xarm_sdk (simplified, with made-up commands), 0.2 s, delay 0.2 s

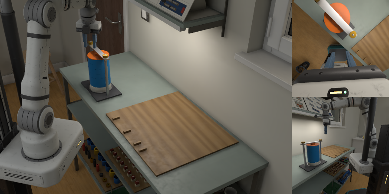R 97 503 330, -1 1 -100, 100 5 -1, 35. Base. Camera 764 -1030 1099, -20 81 -54, 97 25 0
arm.set_servo_cartesian([96.9, 502.8, 329.9, -179.3, -0.5, 92.7])
arm.set_gripper_position(267)
base.move(0.0, 0.0, 0.0)

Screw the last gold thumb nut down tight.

finish()
